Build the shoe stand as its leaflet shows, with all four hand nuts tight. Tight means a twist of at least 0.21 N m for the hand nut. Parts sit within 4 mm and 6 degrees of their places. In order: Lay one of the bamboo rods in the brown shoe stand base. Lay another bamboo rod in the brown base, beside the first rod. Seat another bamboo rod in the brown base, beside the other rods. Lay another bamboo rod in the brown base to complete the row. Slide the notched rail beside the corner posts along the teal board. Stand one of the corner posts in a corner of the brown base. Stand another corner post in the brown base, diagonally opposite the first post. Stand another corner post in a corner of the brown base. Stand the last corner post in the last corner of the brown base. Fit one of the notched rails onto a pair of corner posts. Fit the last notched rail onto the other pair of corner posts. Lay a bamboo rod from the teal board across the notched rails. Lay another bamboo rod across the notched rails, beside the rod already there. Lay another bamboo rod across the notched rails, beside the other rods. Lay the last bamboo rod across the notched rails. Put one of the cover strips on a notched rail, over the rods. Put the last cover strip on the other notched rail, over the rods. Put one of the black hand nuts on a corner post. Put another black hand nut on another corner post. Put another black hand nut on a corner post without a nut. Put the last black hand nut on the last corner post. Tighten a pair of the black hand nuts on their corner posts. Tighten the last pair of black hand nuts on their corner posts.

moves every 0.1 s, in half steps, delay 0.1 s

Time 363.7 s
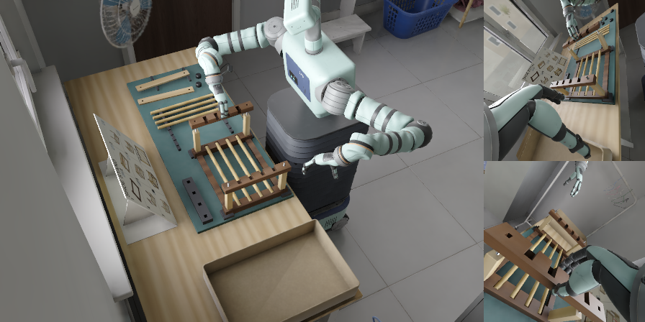C549 R490811586503599490531490405028t508520606i519561607m504562608e473803676 L575794498500600500597500475081t513510603i518411604m503410605e655774525

R501518504
R499524504
R500524502
R502524502
R501518504
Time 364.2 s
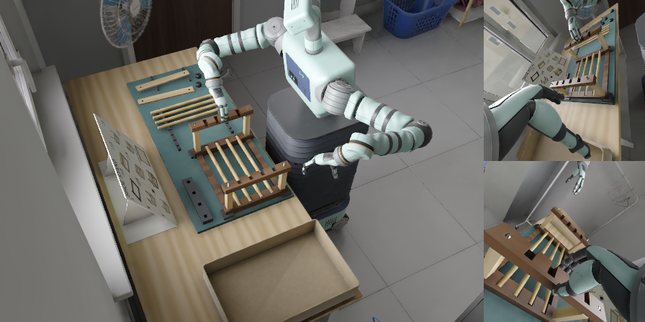C549 R490817586503599490531490405028t508520606i519561607m504562608e474807677 L575794498500600500597500475081t513510603i518411604m503410605e655774525

R501508504
hold
hold
Rt506486499i500509500m500506500
Rt510482499i500511500m500509500
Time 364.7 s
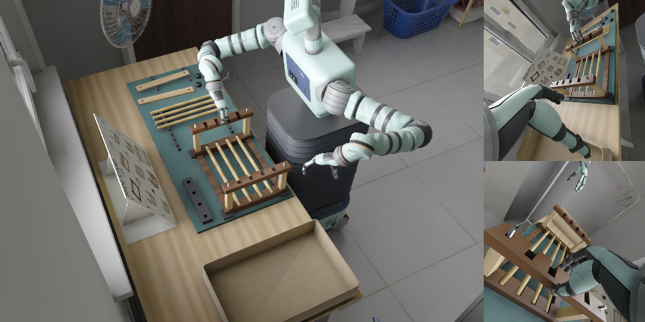C549 R490820586503599490531490405029t508520606i519561607m504563608e475809678 L575794498500600500597500475081t513510603i518411604m503410605e655774525

Rt511480499i500512500m500511500
Rt504484497i500505499m500505499
R502498502t497497498i499499499m500499498
Rt494505499i499498499
Rt496509500i499498499m500498498
